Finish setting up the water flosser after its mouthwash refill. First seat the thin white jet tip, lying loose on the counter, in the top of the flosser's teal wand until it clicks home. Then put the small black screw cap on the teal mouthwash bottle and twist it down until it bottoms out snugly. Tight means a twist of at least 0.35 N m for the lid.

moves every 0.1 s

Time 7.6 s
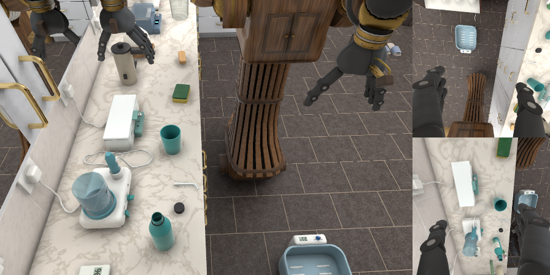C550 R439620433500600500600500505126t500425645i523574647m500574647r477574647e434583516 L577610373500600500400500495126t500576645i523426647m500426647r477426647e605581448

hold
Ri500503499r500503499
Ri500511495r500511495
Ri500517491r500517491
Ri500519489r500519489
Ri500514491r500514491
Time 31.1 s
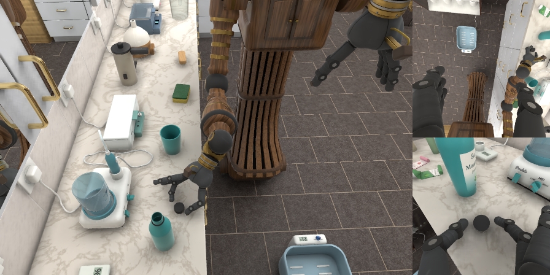C550 R478704355447562442423493563048t500466645i523603629m500532647r477600631e508680474 L577595372500600500400500495126t500576645i523426647m500426647r477426647e605564448

R499506501
R500505501
R502505499
R502504498
R501503499
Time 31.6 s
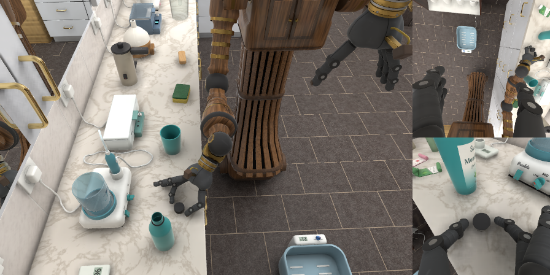C550 R478706355447561442423493563047t500468644i523603629m500532647r477600631e509680474 L577595372500600500400500495126t500576645i523426647m500426647r477426647e606565448

hold
hold
Rt500498501
R499502501t500503501m500496500r500502498 L498500500
Rt500504500m500495500
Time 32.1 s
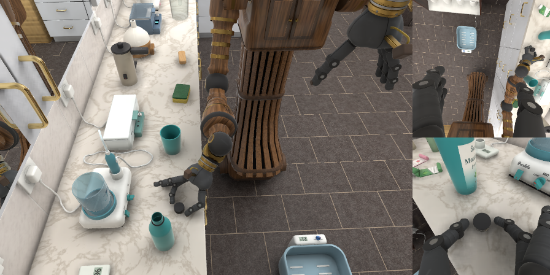C550 R478706355447561441423494563046t500468645i523603629m500532647r477600631e509680474 L577595373500600500400500495126t500576645i523426647m500426647r477426647e605565448

Rt500505500
Rt500505500m500495500r500503497
Rt500505500m500495500
R499502502t500505500m500495500 L500499501
R498502502t500505500m500495500
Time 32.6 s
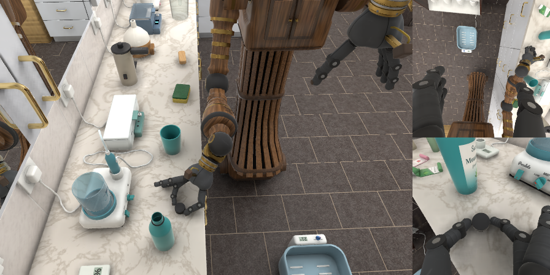C550 R479706355447561441423494563033t500473645i523603629m500523647r477599632e509680474 L577595373500600500400500495126t500576645i523426647m500426647r477426647e606565448

Rt500505500m500495500 L499500500
Rt500502500m500499500
Rt500504499i500499501m500495498r500503497
Rt500507497i500496504m500489496r500500499
Rt500510497i500494505m500485495r500496503
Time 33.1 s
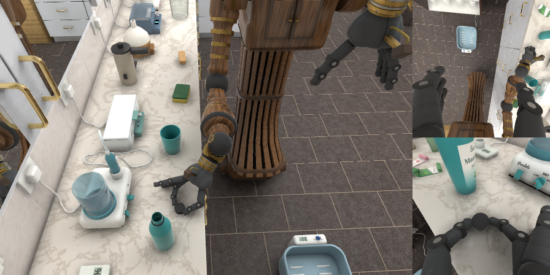C550 R478706355447561441423494563029t500474645i523601631m500521646r477597634e508680474 L577595373500600500400500495126t500576645i523426647m500426647r477426647e605565448

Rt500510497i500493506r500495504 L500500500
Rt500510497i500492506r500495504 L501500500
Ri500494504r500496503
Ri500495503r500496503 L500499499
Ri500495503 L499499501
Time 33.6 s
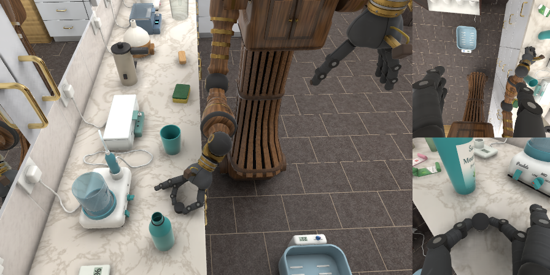C550 R478706356446561442423493563028t500475645i523590639m500521646r477591638e508680475 L576595373500600500400500496126t500576645i523426647m500426647r477426647e605565448

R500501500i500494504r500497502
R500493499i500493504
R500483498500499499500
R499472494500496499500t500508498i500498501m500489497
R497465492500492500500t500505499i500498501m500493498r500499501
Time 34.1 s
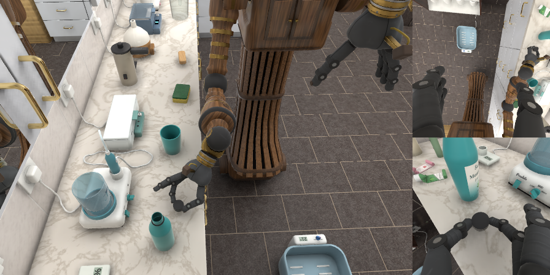C550 R478697353450562440420493560028t500475644i523583643m500521646r477589640e507679473 L577595372500600500400500495126t500576645i523426647m500426647r477426647e605565448

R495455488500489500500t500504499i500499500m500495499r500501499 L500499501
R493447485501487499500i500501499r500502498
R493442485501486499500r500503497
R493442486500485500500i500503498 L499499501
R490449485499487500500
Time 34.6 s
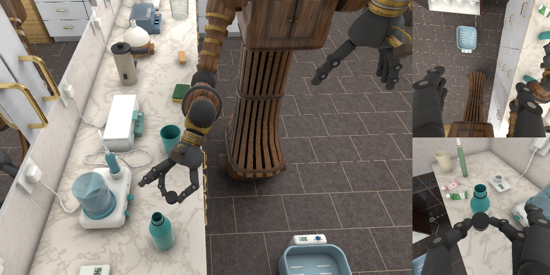C550 R475668345467562429407493537029t500475645i523584642m500521647r477587641e496671464 L577594373500600500400500495126t500576645i523426647m500426647r477426647e606565448

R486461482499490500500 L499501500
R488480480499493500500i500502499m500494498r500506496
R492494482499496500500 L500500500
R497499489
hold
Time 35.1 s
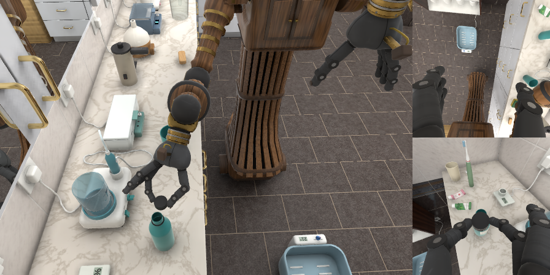C550 R471660336474562426404493528029t500475645i523586641m500521646r477591638e490662457 L576595372500600500400500495126t500576645i523426647m500426647r477426647e605567447

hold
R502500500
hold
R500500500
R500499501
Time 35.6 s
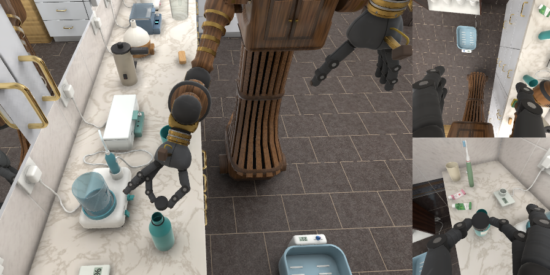C550 R471660336474562426404493528029t500475645i523586641m500521646r477592638e490662457 L577595372500600500400500495126t500576645i523426647m500426647r477426647e605565448

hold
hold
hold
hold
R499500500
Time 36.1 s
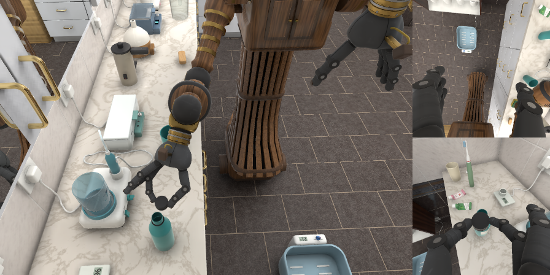C550 R471660336474562426404493528029t500475645i523586641m500521646r477592638e490662456 L577595372500600500400500495126t500576645i523426647m500426647r477426647e606564448

R499501500
hold
R500498501
R501499499
R502500498
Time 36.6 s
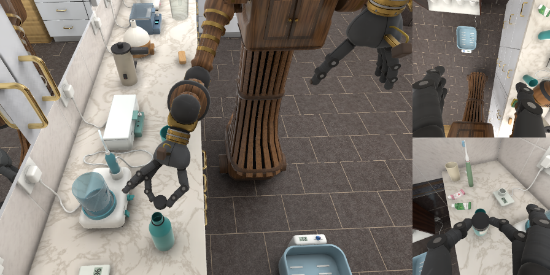C550 R471660336474562426404493528029t500475645i523586641m500521646r477592638e490662457 L577595373500600500400500495126t500576645i523426647m500426647r477426647e605565448

R501500496
R498500494
R495500492
R495501491
R495502492
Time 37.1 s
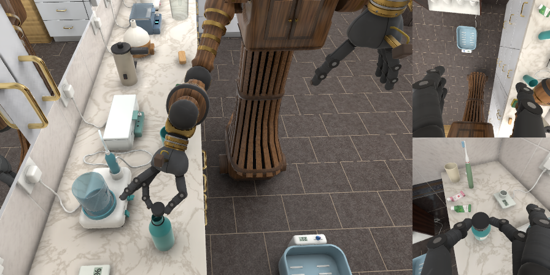C550 R469661332474562426404493528029t500475645i523586641m500521646r477592638e491659454 L577595373500600500400500495126t500576645i523426647m500426647r477426647e605564448

R496501494
R497502496
R499504498
R500503501 L500499501
R500502502
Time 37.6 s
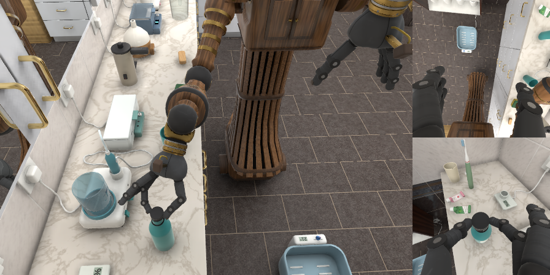C550 R469663330474562426404493528029t500475645i523586641m500521646r477592638e491658453 L577595373500600500400500495126t500576645i523426647m500426647r477426647e606565448

R499503501 L499500500
R499505500 L499500500
R499504500
R500503501
R500502502
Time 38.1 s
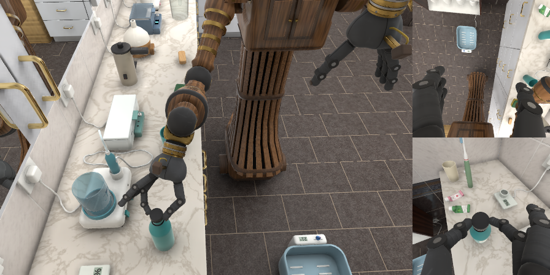C550 R468665330474562426404493529029t500475645i523586641m500521646r477592638e491659454 L576595372500600500400500495126t500576645i523426647m500426647r477426647e605566448

R501502501
R501502499
R501502499
hold
L500499500
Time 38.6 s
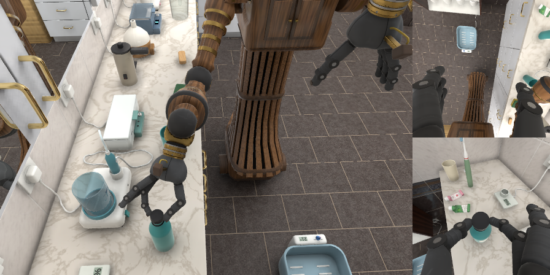C550 R468666330474562426404493529029t500475645i523586641m500521646r477592638e491659454 L577595372500600500400500495126t500576645i523426647m500426647r477426647e605564448

hold
hold
R500500502
R500499502
L500499502
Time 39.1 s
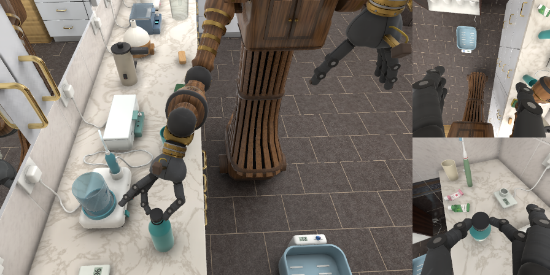C550 R468666331473561426404493529029t500475645i523586641m500521646r477592638e491659454 L576594373500600500400500495126t500576645i523426647m500426647r477426647e605566448

L501500500
L502500499
hold
L500499501
R500498501
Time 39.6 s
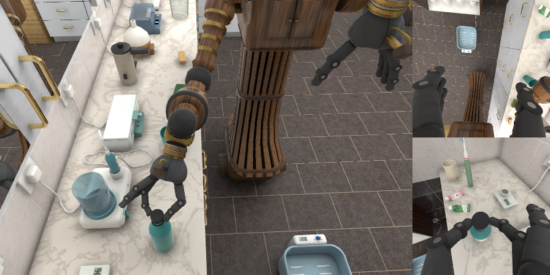C550 R468666330474562426404493528029t500475645i523586641m500521646r477592638e491659454 L577595372500600500400500495126t500576645i523426647m500426647r477426647e606565448

R500499501
R499500501 L499500501
R499500501t500503500
Rt500497502i500498501m500502501r500499500
Rt500479506i500495503m500517505r500494504
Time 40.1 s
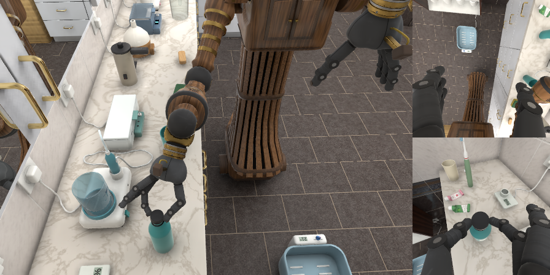C550 R468666330474562426404493528032t500473646i523585641m500522647r477590639e491659454 L577595372500600500400500495126t500576645i523426647m500426647r477426647e605564448

Rt500462503i500491504m500533505r500488506 L500499501
Rt500455499i500490505m500539502r500486506
Rt500464496m500531498
R499500500t500480496m500522496 L499500500
Rt500490497i500498501m500515496
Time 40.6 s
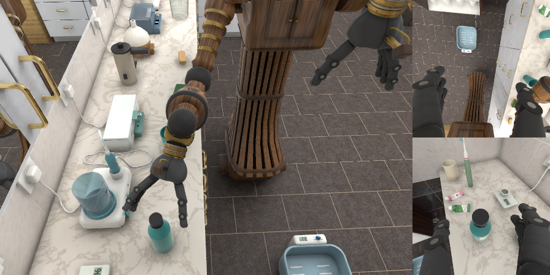C550 R468666330474562426404493529121t500428647i523575646m500567649r477574647e491659454 L577595372500600500400500495126t500576645i523426647m500426647r477426647e605565448

Rt500495497
Rt500498498i500498500m500504498r500499500
R501505500497500501500t500508499i500490500m500493499r500490500
R500514500492501502500t500511499i500488500m500489499r500488500
R501523500488502502500t500511500i500489500m500489500r500489500 L501499500
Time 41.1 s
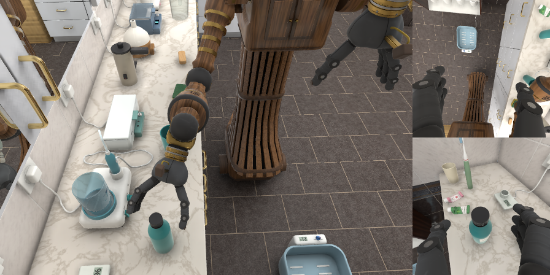C550 R468669330472557423405494530117t500432646i523566647m500566647r477566647e491662456 L577595373500600500400500495126t500576645i523426647m500426647r477426647e605564449

R500527501486502503500t500509499i500490499m500489499r500489499
R499529503484503504500t500507500i500489500m500489500r500489500
R499530502483503504500t500506500i500489500m500489500r500489500
R501528500484502503500t500506500i500488500m500489500r500489500 L501499500
R502524499487501503500t500507500i500496500m500495500r500495500
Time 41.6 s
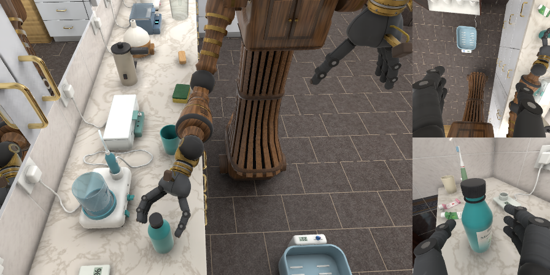C550 R467684331465531411407498536090t500442646i523550647m500550647r477550647e495673467 L577594373500600500400500495126t500576645i523426647m500426647r477426647e605565448

R502519499490501502500t500508500i500496500m500495500r500495500
R500512500493501501500t500509499i500497500 L500500500
R499507502495501501500t500499500i500498500
R500505502496501501500t500503500i500495500m500496500r500495500
R501504501t500504500i500499500m500499500r500499500
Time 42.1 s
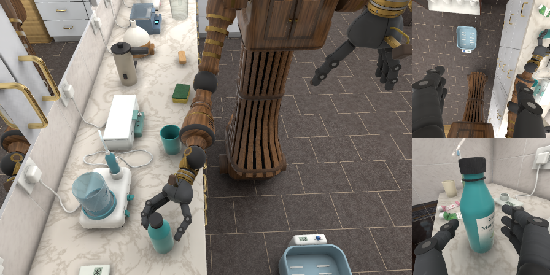C550 R468692330463518409407500537078t500448645i523545647m500544647r477544647e497674469 L577595373500600500400500495126t500576645i523426647m500426647r477426647e605565448

R499502501t500504500i500499500m500499500r500499500
Rt500507500i500497500m500498500r500498500
Rt500501500i500500499m500501500r500501500
R500499500t500501500i500501500
L500499502
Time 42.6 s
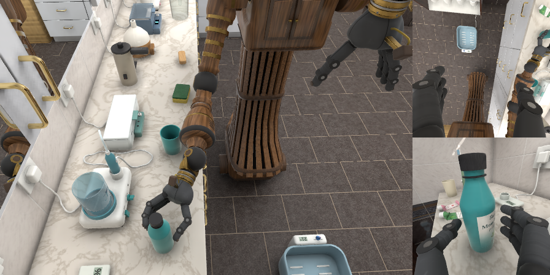C550 R468692330463518409407500537074t500453645i523544646m500544647r477544647e497674469 L577595373500600500400500495126t500576645i523426647m500426647r477426647e606564449

R501498501
R500500501 L499500500
R499501500i500499500m500499500r500499500
R498500498t500504500i500495500m500495500r500495500
R499499496
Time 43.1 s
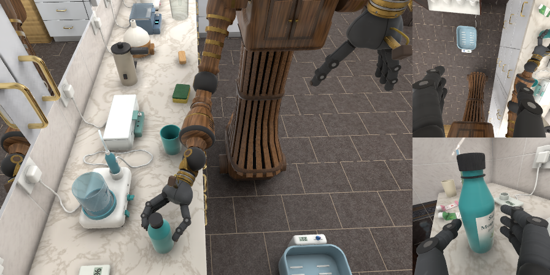C550 R467692330463518409407500538073t500453645i523544647m500544647r477544647e497674468 L577595372500600500400500495126t500576645i523426647m500426647r477426647e605566448

R500498495i500495500m500495500r500495500 L500499501
R501499494t500504500i500495500m500495500r500495500
R502500495t500504500i500495500m500495500r500495500 L501500500
R501500498t500504500i500495500m500495500r500495500 L501500500
Rt500505500i500495500m500495500r500495500
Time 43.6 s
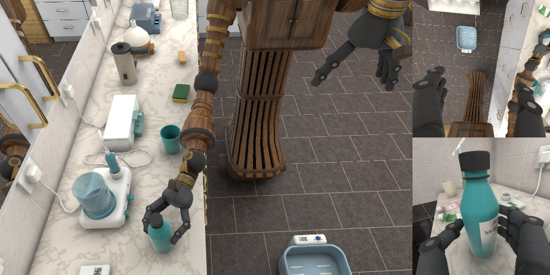C550 R468692327463518409407500537060t500459645i523537647m500537647r477537647e498672465 L577595372500600500400500495126t500576645i523426647m500426647r477426647e606565448

Rt500505500i500495500m500500499r500495500
Rt500501500i500495500m500501500r500495500
R500499501i500495500r500499500 L500499501
R501499499t500508498i500496499m500496500r500496499 L501500500
R502499499t500522495i500491498m500488498r500490498 L502500499
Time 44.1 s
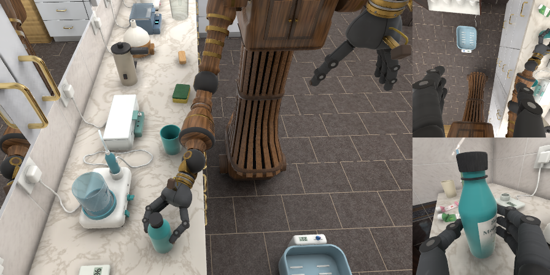C550 R467692327463518409407500537056t500461645i523532647m500535647r477533647e498672466 L576595372500600500400500495126t500576645i523426647m500426647r477426647e605565448

Rt500534490i500485496m500482497r500484496
Rt500534489i500483496m500483497r500482496
Rt500534489i500481495m500481496r500480495
R499499501i500480495r500479495
Rt500532489
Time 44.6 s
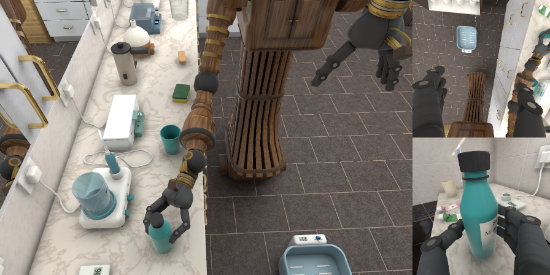C550 R468692327463518409407500537051t500465644i523532646m500533646r477533646e498672465 L577595372500600500400500495126t500576645i523426647m500426647r477426647e606565448

R498498502 L499499502
R498498502
R498498501
L500500500
hold
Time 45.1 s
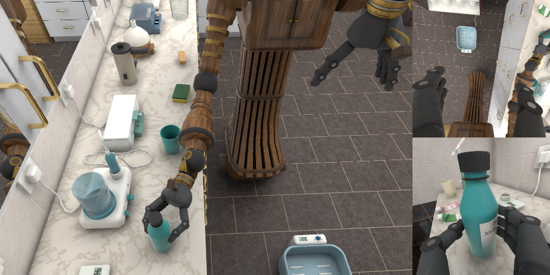C550 R467692327463518409407500537051t500464644i523532646m500533646r477532646e498672466 L576595372500600500400500495126t500576645i523426647m500426647r477426647e605567447

L501499502
L501501501500499500500
R500499501 L501505497500497501500
R501499500 L503511493500494501500
L503516490499491502500
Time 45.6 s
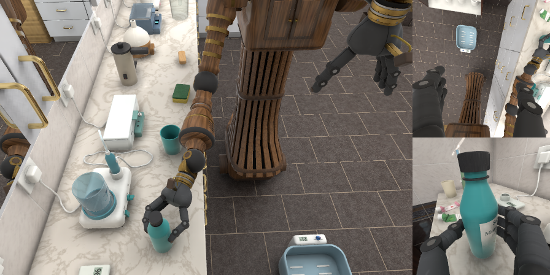C550 R467692327463518409407500537051t500464644i523532646m500533646r477532647e498672466 L577598370499600500401499489126t500576645i523426647m500426647r477426647e606569446

R501499500 L503521487499489503500e504516492
L505526486499487503500e504527488
L505531485500484503500e506531489
L506535484500482503500e505532489
L507539484500481503500e507536491
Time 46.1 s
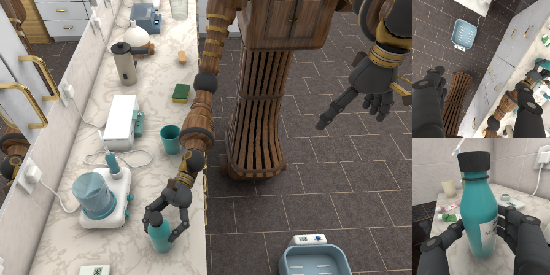C550 R467692327463518409407500537051t500464644i523532646m500533646r477532647e498672466 L580616361494600498409493460126t500576645i523426647m500426647r477426647e608583441

L509541485500480504500
L509542487500480504500
L510542489500480503500
L511541491500480503500
L510539494500481503500
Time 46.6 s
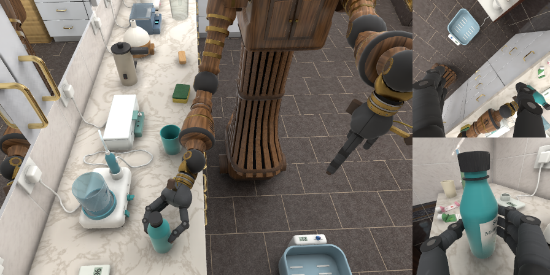C550 R467692327463518409407500538051t500464644i523532646m500533646r477532646e498672466 L584637355489599495429489431126t500576645i523426647m500426647r477426647e612604437

R500498502 L509536497501482502500
L509532498501484502500
L509527498500487502500
L508522499500490501500
R501498500 L506515501501493500500
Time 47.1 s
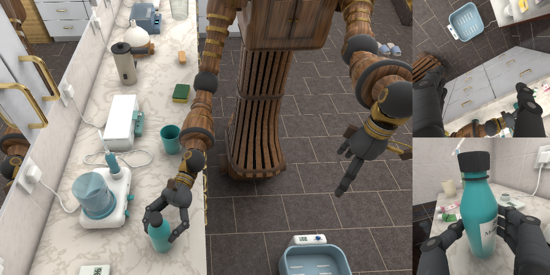C550 R467692327463518409407500537051t500464644i523532646m500533646r477532647e498672466 L589655353487599493453487413126t500576645i523426647m500426647r477426647e614620439

L503507502500496500500
L500502502500498500500
R499499502
hold
hold
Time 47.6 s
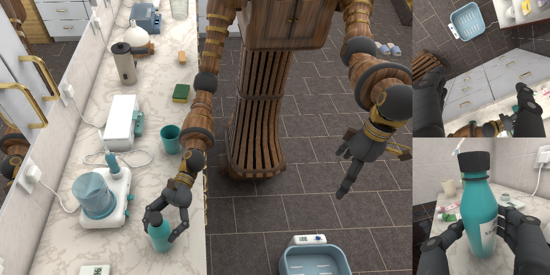C550 R467692328463518409407500537051t500464644i523532646m500533646r477532647e498673466 L590657354487599493455488411126t500576645i523426647m500426647r477426647e614622439

hold
hold
hold
L500498502
hold
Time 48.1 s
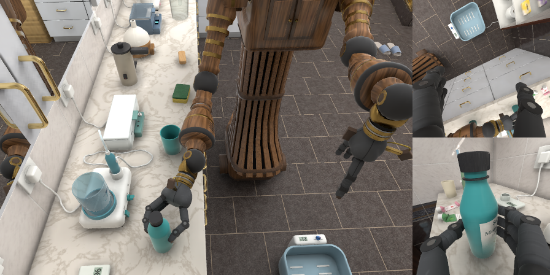C550 R467692328463518409407500537051t500464644i523532646m500533646r477532647e498673466 L590656354487599493455488412126t500576645i523426647m500426647r477426647e614622439

hold
hold
R505491500500499500500 Lt500492500i500508500m500508500r500508500
R511483501500498500500 L500499501t500488500i500512500m500512500r500512500
R524484502500496499500 Lt500488500i500512500m500512500r500512500
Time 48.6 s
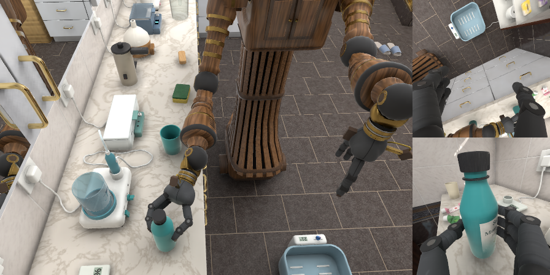C550 R471688328465518408406500535051t500464644i523532646m500533646r477532647e498673466 L590656354487599493455488411114t500567645i523435647m500435647r477435647e614622439

R537490503501493498500 Lt500491499i500511499m500511499r500511499
R548495504501491498500 L500499500t500493500i500511500m500511500r500511500
R557498506501489498500 Lt500494500i500511500m500511500r500511500
R560500509501488498500 Lt500494500i500512500m500512500r500512500
R561499511501487498500 Lt500493500i500512500m500512500r500512500
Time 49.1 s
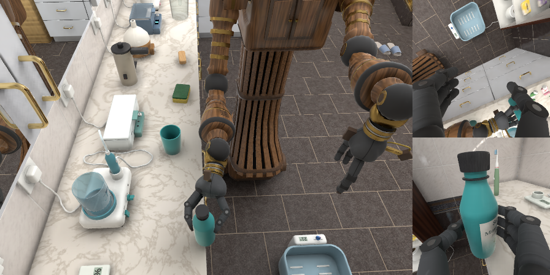C550 R501687331484522404401503517051t500464644i523532646m500533646r477532647e508679472 L590656354487599493455488412088t500558645i523452647m500452647r477452647e614621439

R560499512501486499500 Lt500492500i500512500m500512500r500512500
R559499513501485499500 Lt500491499i500512500m500512500r500512500
R558499513503483500500 Lt500490499i500510500m500510500r500510500
R556500514504481502500 Lt500490500i500505500m500505500r500505500
R555502515504479502500 Lt500489500i500504500m500504500r500504500
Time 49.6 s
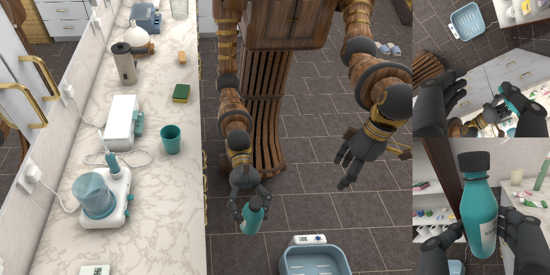C550 R534687338515527405401503485051t500464644i523532646m500533646r477532647e520683479 L590656354487599493455488412063t500546645i523465647m500465647r477465647e614622439

R554505517503477501500 Lt500490500i500502500m500502500r500502500
R554504517500477501500 Lt500500499i500501500m500501500r500501500
R555504517499477501500 Lt500492499i500506499m500506499r500506499
R554505517497476503500 Lt500497500i500501500m500501500r500501500
R553504515495475504500 Lt500495500
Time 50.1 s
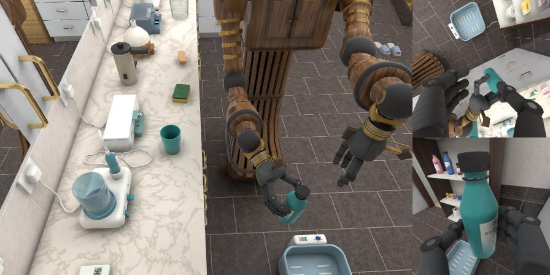C550 R564690348553527419417497445051t500464644i523532646m500533646r477532647e527683481 L589656354487599493455488412051t500538645i523469646m500469646r477469646e614622439

R547503511494477504500 Lt500495500i500501500m500501500r500501500
R540503508494481504500 Lt500497500i500498500m500498500r500498500
R530503506495485503500 Li500499500m500499500r500499500
R521500505495488502500
R511499504497493501500
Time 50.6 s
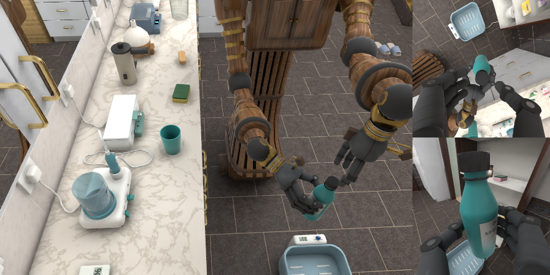C550 R582691352572523435436487424051t500464644i523531646m500533646r477532647e531680475 L590656354487599493455488411049t500535645i523468647m500468647r477468647e614622439

hold
Rt500532490m500481495
L499500501
hold
hold
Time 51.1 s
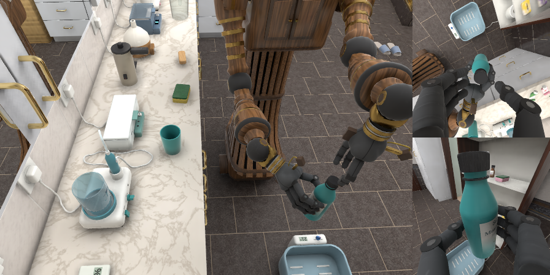C550 R583692352574523436438486423051t500464644i523531646m500533646r477532647e531680475 L590656354487599493455488412049t500535645i523468647m500468647r477468647e614622439

hold
hold
hold
R500498502 L499499501
R499499501
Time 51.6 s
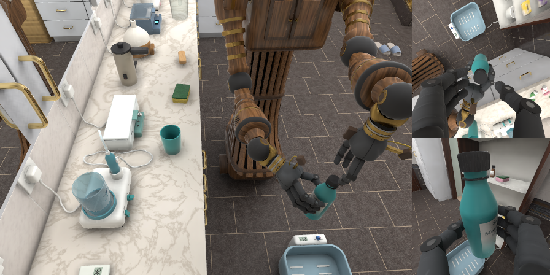C550 R583691353574523436438486423051t500464644i523531646m500533646r477532647e532680475 L590656354487599493455488412049t500535645i523468647m500468647r477468647e614622439

hold
hold
hold
L499505501
L497512501
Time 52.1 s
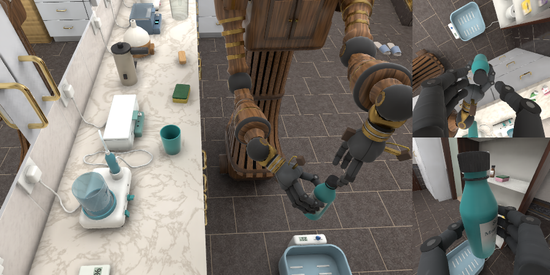C550 R583691353573523436437486423051t500464644i523531646m500533646r477532647e532680475 L589658354487599493455488412049t500535645i523468647m500468647r477468647e614622439

R501499500 L497517500499500499500
L497518499
L497515500
L497511501500500499500
L497509502
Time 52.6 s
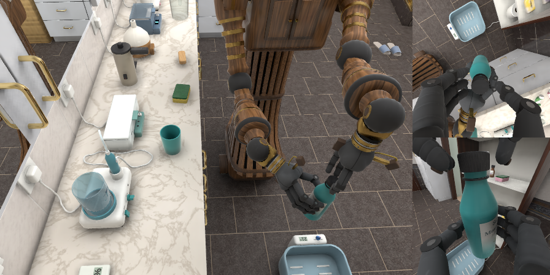C550 R583692352573523436437486423051t500464644i523531646m500533646r477532647e532680476 L587666354488599493455488412049t500535645i523468647m500468647r477468647e612626440

R500498501 L498507501
R501499500 L500504500
hold
L501499500499500500500
hold
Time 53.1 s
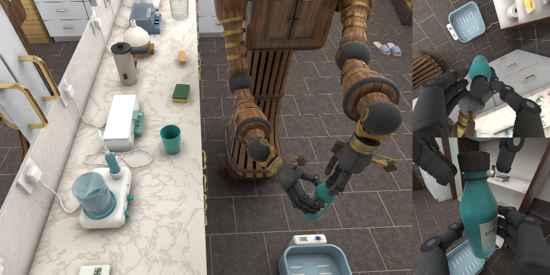C550 R583692352574523436438486423051t500464644i523531646m500533646r477532647e532680475 L587668353489599492455487412049t500535645i523468647m500468647r477468647e612627441

hold
hold
hold
L499500501
R499498502 L498499501
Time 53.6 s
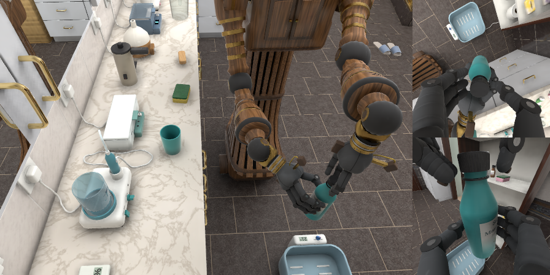C550 R584692353574523436438486423051t500464644i523531646m500533646r477532647e532680475 L588669353489599492455487412049t500535645i523468647m500468647r477468647e612627441

R499498501 L498499500500500500500
R498499499
L499500500
L499500500
Lt500495500i500505500m500505500r500505500
